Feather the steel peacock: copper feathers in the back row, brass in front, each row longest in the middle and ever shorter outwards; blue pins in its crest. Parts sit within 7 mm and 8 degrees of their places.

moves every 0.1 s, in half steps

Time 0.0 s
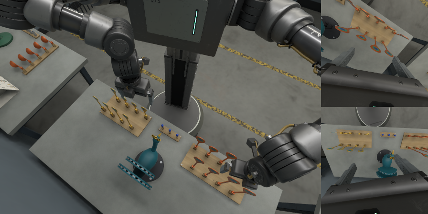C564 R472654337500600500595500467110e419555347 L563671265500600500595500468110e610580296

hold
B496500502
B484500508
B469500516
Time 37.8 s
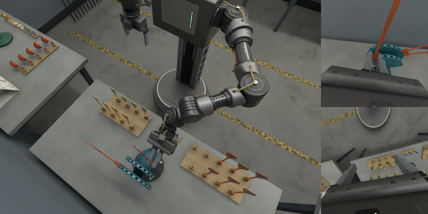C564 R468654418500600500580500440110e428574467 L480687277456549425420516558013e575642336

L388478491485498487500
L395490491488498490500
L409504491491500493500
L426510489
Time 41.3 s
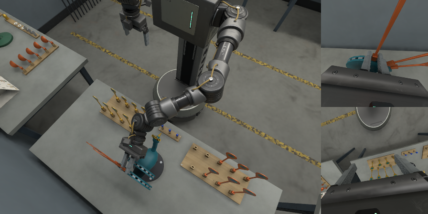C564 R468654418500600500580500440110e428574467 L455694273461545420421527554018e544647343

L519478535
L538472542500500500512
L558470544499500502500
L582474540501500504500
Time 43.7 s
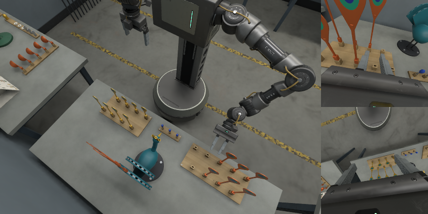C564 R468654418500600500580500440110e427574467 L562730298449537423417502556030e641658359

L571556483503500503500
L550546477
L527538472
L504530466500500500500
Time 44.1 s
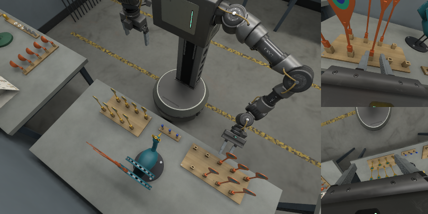C564 R468654418500600500580500440110e427574467 L573739294448537423417500556030e641661359

L484524462
L477518464
L480512474
L490506485
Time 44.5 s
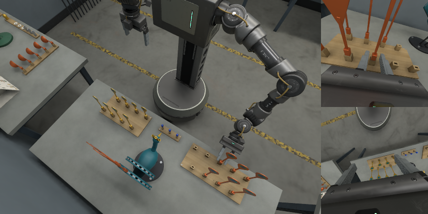C564 R468654418500600500580500440110e427574467 L570744287448538424418500557030e635665356

hold
hold
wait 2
L500500500500500500478
hold
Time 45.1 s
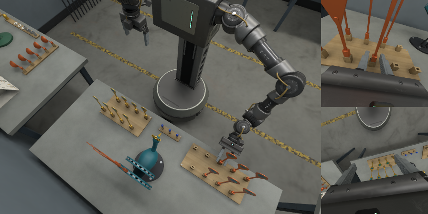C564 R468654418500600500580500440110e427574467 L569744286448538423417500556030e635665356

hold
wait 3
L498500499500500500495
hold
L500496500
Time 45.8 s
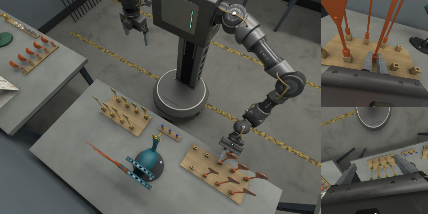C564 R468654418500600500580500440110e427574467 L569744286448538423417500556013e635665356

L500488500
L500476500
L500466500
L499462502
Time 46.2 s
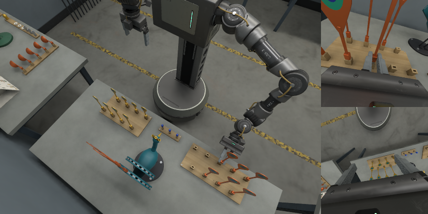C564 R468654418500600500580500440110e427574467 L569740286448538423417500556013e637663357

L499466502
L500478500
L500488500
hold
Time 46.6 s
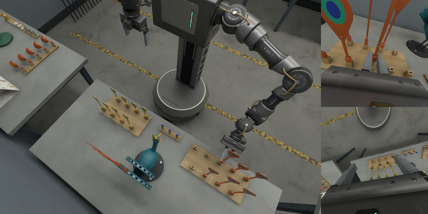C564 R468654418500600500580500440110e427574467 L569736286448538424417500556013e639660358

hold
hold
L491494502e493496494
L479490502
L458482502
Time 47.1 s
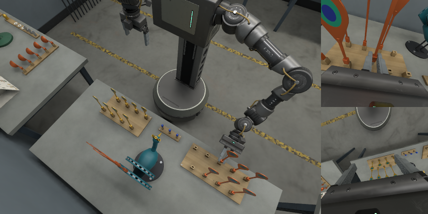C564 R468654418500600500580500440110e427573467 L567735286448538423417500556013e638659357

L439472503
L419458506499502498500
L406446509
L400440509497502495500
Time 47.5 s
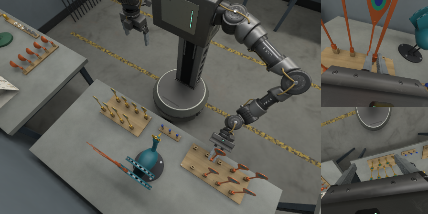C564 R468654418500600500580500440110e427573467 L551727287448538424418502557013e635659354

L398434508497502495500
L402432507496502493500e457480469
L402428507494502492500
L405428506493502490500
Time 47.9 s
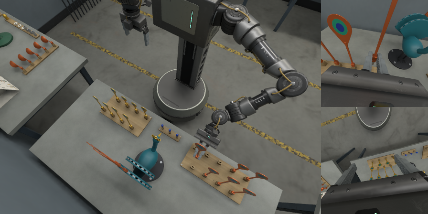C564 R468654418500600500580500440110e427574467 L532714289449538423419508558013e626655348

L405428506493502488500
L405428504493502488500
L405430504491500487500
L403434504490500485500
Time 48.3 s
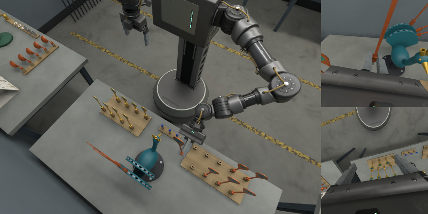C564 R468654418500600500580500440110e427574467 L513700290452538421420518558013e614651342

L401438503488500484500e396466470
L398444502488500482500e385468472
L394448501488500482500e377474478
L392458500488500484500e375482487
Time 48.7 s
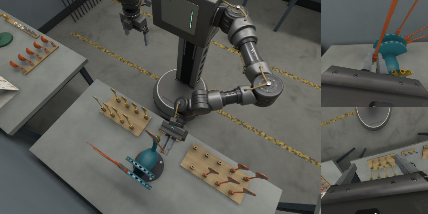C564 R468654418500600500580500440110e427574467 L493690290456537418424532556013e592645336

L390464498488500484500
L388476497488498484500
L385482494487498486500
L384494492489498487500
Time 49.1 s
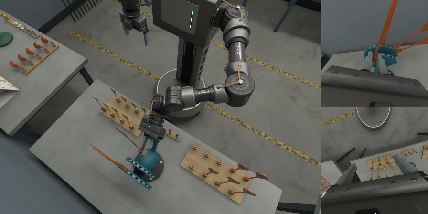C564 R468654418500600500580500440110e428574467 L471685289460535415427544552013e567643337

L385502488489498488500
L391512479491498489500
L404518473492500491500
L426520467495500495500
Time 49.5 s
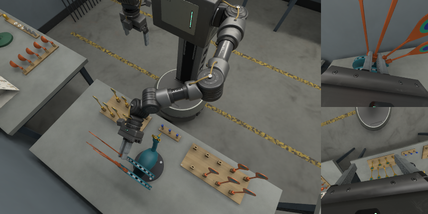C564 R468654418500600500580500440110e428574467 L450687285464533413430552549013e543644344

L450520463
L474514468
L489508474
hold
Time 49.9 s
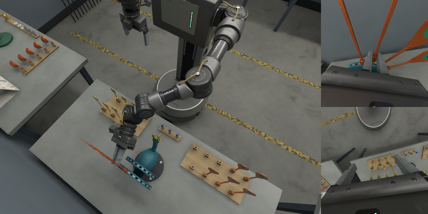C564 R468654418500600500580500440110e428574467 L445690279464533413430553548013e533647349

L502502494498500499500
hold
hold
hold
L502500501
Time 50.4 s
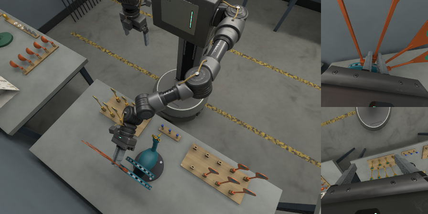C564 R468654418500600500580500440110e428574467 L445690279464532412430553548013e533647349

L504504499501500502500
L507512496
L510518494
L512520493
